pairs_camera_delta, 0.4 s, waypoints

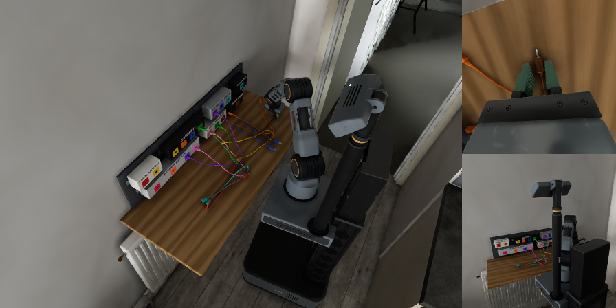R 262 -237 1748, 24 34 91, 82 44 -38, 23. Base. Camera 2099, 0 -65 -76

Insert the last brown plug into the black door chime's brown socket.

position x=+0 y=+4 z=+4 grip=-23 | base forward=+0 left=+0 turn_left=+0.0
